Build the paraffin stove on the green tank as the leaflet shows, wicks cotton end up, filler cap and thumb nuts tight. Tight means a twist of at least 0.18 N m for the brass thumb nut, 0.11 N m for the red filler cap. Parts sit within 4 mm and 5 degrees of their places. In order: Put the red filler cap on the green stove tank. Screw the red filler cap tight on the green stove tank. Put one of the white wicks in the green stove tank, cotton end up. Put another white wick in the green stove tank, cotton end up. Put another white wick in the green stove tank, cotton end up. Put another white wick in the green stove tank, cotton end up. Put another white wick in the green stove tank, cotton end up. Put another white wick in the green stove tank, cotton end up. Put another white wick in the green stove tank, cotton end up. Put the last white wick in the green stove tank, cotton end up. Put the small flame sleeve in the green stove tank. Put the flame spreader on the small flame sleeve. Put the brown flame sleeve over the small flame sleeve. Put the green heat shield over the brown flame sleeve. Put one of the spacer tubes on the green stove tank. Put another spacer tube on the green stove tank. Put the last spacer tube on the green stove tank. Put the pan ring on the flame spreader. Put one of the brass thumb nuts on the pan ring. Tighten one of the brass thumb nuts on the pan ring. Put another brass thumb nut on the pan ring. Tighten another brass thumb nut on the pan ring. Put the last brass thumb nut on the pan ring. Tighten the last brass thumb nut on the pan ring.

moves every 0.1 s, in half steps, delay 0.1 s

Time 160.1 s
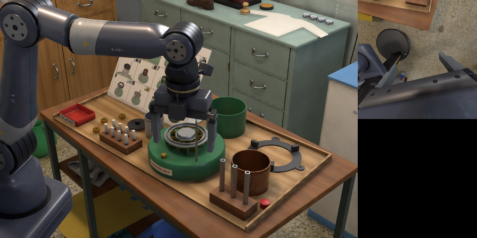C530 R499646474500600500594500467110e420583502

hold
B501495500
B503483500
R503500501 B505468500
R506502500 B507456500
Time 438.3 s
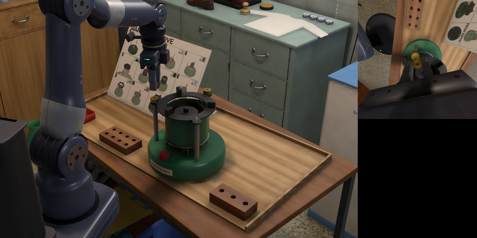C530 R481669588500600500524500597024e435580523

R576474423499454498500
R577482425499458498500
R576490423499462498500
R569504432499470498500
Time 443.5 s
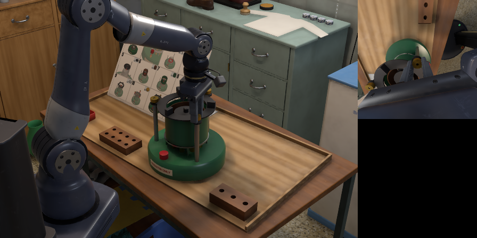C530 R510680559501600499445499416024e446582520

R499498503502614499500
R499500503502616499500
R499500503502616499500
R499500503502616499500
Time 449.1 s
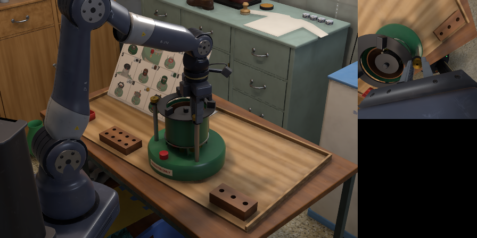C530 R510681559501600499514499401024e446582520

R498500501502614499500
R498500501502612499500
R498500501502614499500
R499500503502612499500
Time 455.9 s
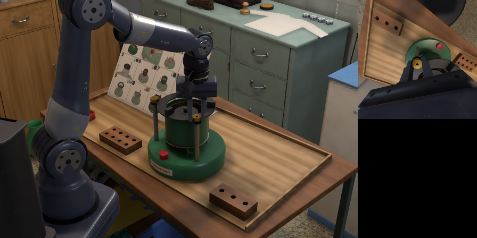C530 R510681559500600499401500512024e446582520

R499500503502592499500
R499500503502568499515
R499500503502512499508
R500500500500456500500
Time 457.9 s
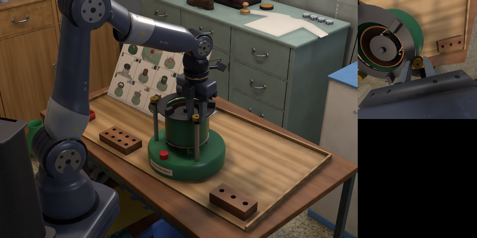C530 R509681559500600500587499451032e446582520

R500500500500386500500
R499500498500388500500
R499500498500386500500
R500500500500386500500
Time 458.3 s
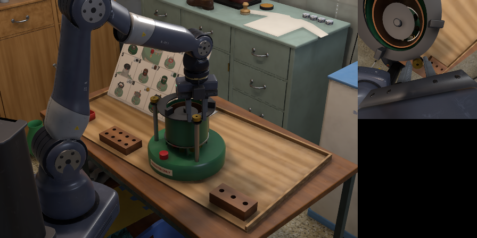C530 R510681559500600500594500535032e446582520

R500498500499388498500
R500498500499390498500
R497500499500386500500
R499500498498390501500
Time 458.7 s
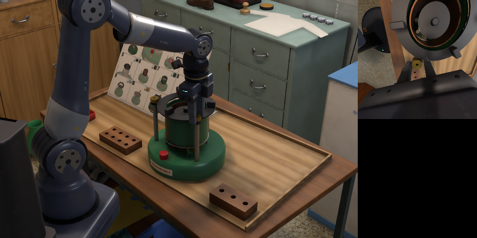C530 R509681559500600500536500593032e446582520

R500500500500406500500
R500500500500430500500
R499498498500460500500
R500498500500486500500
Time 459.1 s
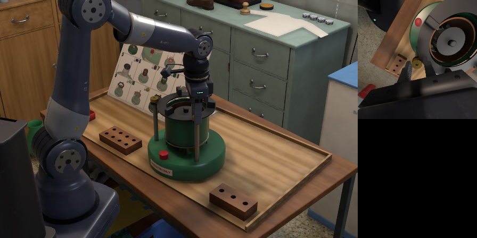C530 R510681559500600500484501599032e446582520

hold
hold
R497500499500530500489
R497500499500562500500
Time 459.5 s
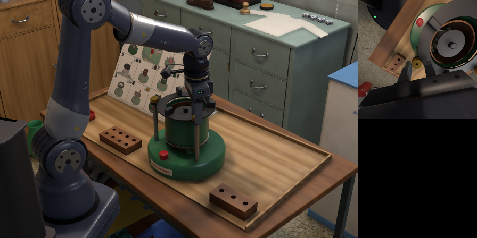C530 R510681559500600499490501599026e446582520

R500500500500586500500
R501500502502604499500
R500500500502610499500
R500500500500612500496
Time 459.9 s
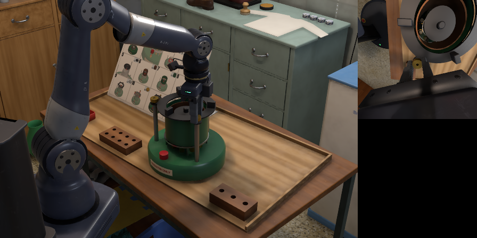C530 R509681559501600500550500586024e446582520

R500500500500614500500
R500500500500614500500
R500500500502614499500
R500500500502612499500
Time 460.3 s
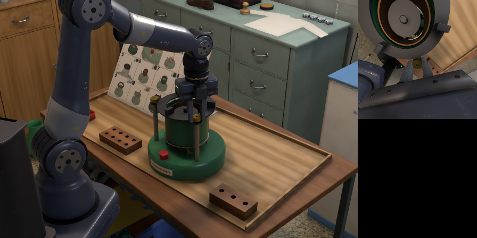C530 R510681559500600499598500518024e446582520

R498500501500610500500
R498500501500614500500
R498500501502614499500
R498500501502612499500
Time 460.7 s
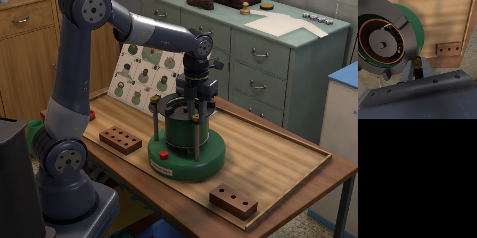C530 R510681559501600499571499430024e446582520

R498500501502614499500
R498500501503614501500
R498500501503612501500
R498500501502612499500
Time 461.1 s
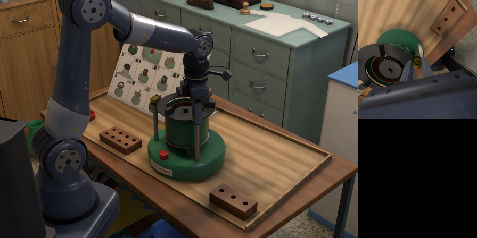C530 R510681559500600499503499400024e446582520

R498500501502612499500
R498500501502614499500
R499500503502612499500
R499500503502614499500
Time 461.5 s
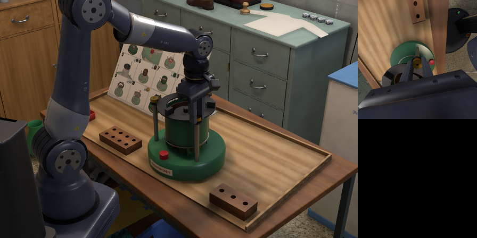C530 R510681559500600499419500441024e446582520

R499500503502612499500
R499500503502614499500
R499500503502614499500
R499500503502610499500
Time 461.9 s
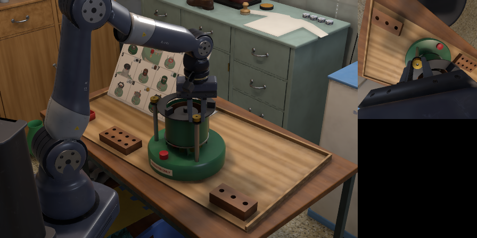C530 R510681559500600499401500512024e446582520

R499500503502592499500
R499500503502566499514
R499500503502512499508
R500500500500456500500
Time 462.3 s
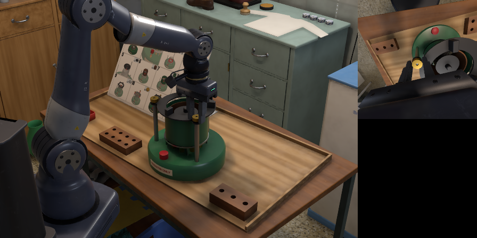C530 R509681559500600500424500565033e446582520

R500498500500416500500
R500498500500396500500
R500500500499390498500
R500500500500386500500
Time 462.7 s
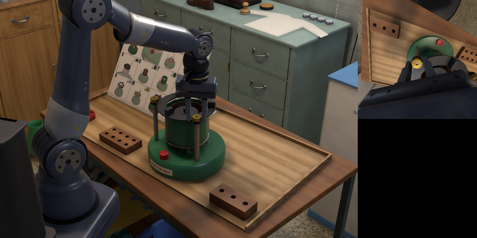C530 R510681559501600499400501494032e446582520

R499500498500388500500
R499500498500386500500
R499498498500388500500
R500498500500388500500
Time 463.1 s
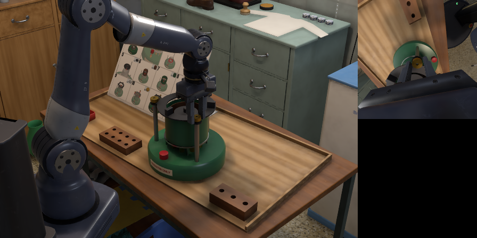C530 R510681559500600500439500420032e446582520

R500500500498388501500
R500500500498388501500
R500500500500388500500
R499500498500388500500
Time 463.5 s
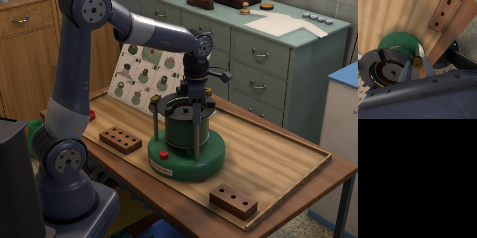C530 R510681559500600499510499400032e446582521

R499498498500388500500
R500498500500388500500
R500500500500386500500
R498500501499388498500
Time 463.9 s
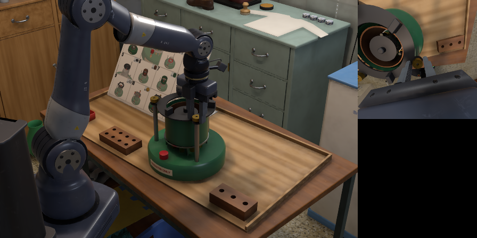C530 R510681559500600500588500452032e446582520

R497500499499390498500
R499500498498388501500
R502500499498386501500
R500498500500386500500
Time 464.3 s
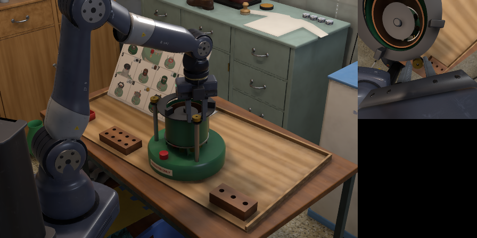C530 R510681559500600499594500534032e446582521

R498498501500386500500
R499500498500390500500
R500500500500390500500
R500500500499390498500
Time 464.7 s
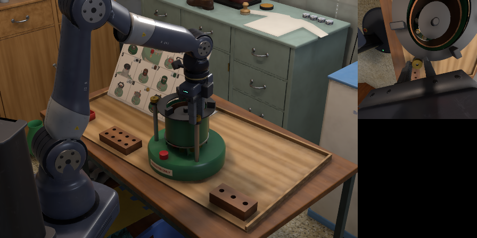C530 R510681559500600500535500594032e446582520

R500500500499408498500
R499498498500432500487
R499498498500486500500
R500500500500540500500
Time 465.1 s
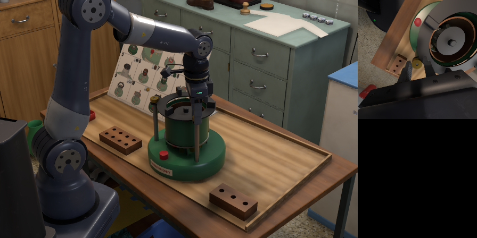C530 R510681559501600500490501600024e446582520

R498500501500578500500
R498500501500600500492
R498500501502608499500
R498500501502608499500
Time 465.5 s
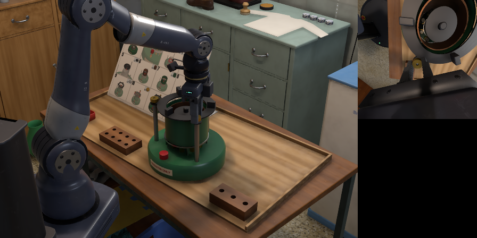C530 R510681559501600499555500584024e446582520

R498500501502608499500
R498500501502606499500
R498500501502608499500
R498500501502608499500
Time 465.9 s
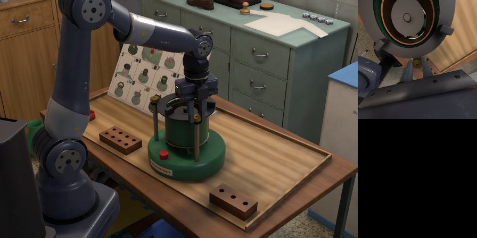C530 R510681559500600499599500517024e446582520

R498500501502606499500
R498500501502604499500
R498500501502588499500
R498500501502570499500
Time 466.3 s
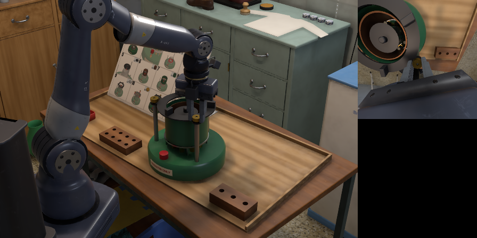C530 R510681559500600499587499452024e446582520

R498500501502540499500
R498500501500514500500
hold
hold
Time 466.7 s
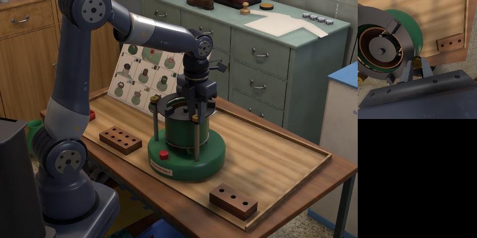C530 R510681559501600499573499431024e446582520

R498500501500526500500
R498500501500554500500
R498500501502564499500
R498500501502564499500
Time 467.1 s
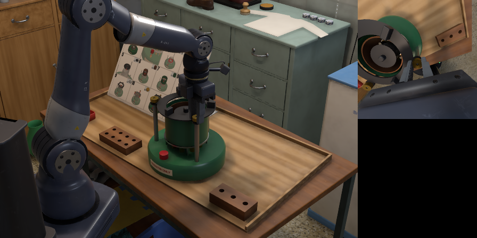C530 R510681559500600499553499415024e446582520

R498500501502564499500
R498500501500566500500
R498500501502564499500
R498500501502562499500
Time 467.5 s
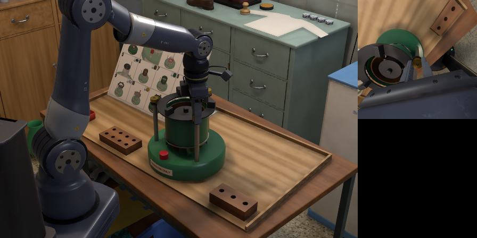C530 R510681559501600499507499400024e446582520

R500500500500484500500
hold
hold
hold
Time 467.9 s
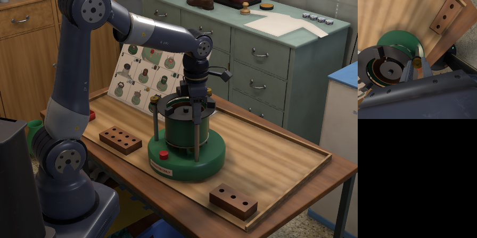C530 R510681559501600499508499400024e446582520

hold
R500500500500540500500
R500500500500582500500
R500500500500598500500
R500500500502598499500
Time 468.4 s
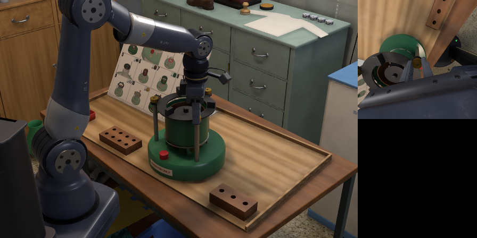C530 R510681559501600499470499405024e446582521

R498500501502586499490
R498498501500568500490
R500498500500538500490
hold
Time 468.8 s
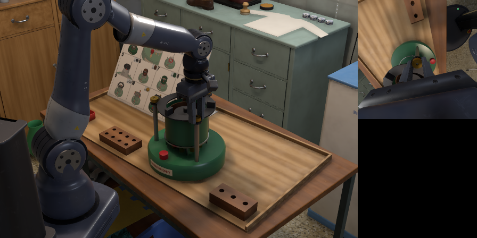C530 R509681559500600499424500435025e446582521

hold
hold
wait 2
R500500500500500500515
R500500500500500500509
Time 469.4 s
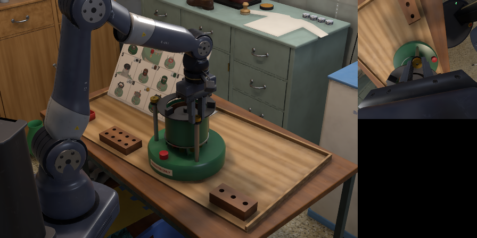C530 R510681559500600499422500437025e446582521

hold
hold
hold
R499498498
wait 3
R500486500
R497468499500498500512
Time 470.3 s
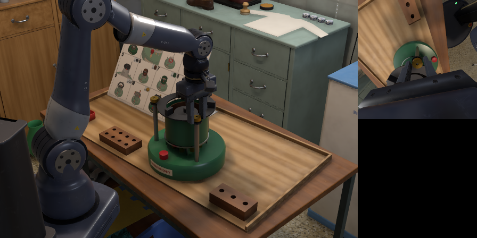C530 R510681559500600499422500437034e446582520

R490446495500484500500
R479430488500466500529
R466424479500444500500
R457426472500426500527
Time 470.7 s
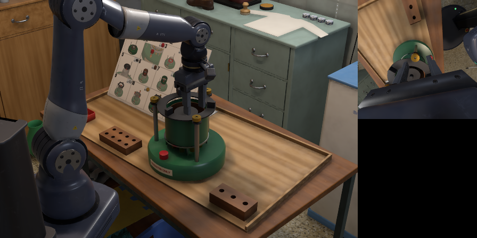C530 R507670558501600499431500427053e440580517

R452432469498418501500
R450436470498418501500
R453444471498424501500
R453454471499434503500
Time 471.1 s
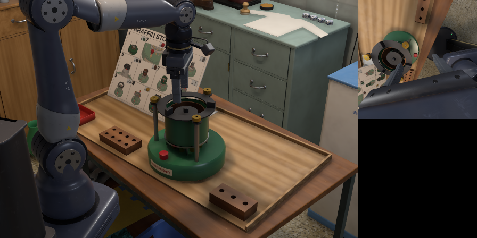C530 R496653551501600499491499400080e423578506

R458476473499450503500
R466498477500464500500
R479512488500476500500
R492516496498488501500
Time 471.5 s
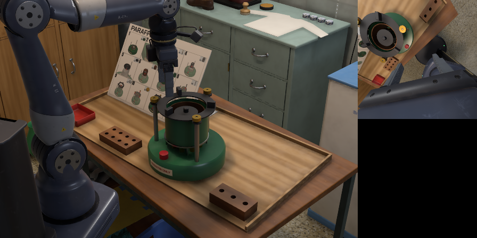C530 R487649545501600500526499404080e416578501

R499512498499494503500
R502504499
hold
hold
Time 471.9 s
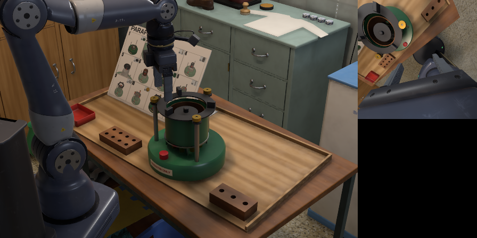C530 R487651545500600499531499405080e416578502

hold
hold
hold
hold
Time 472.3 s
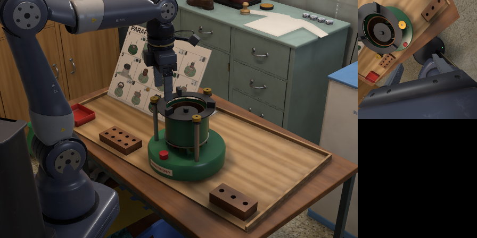C530 R487651545500600499531499405080e416578502

hold
hold
hold
hold
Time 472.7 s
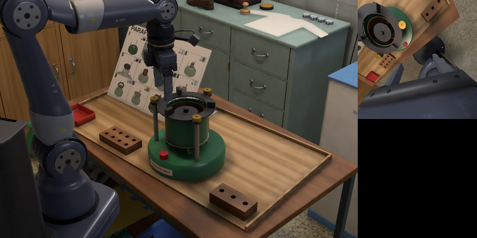C530 R487651545500600499531499405080e416578502

done
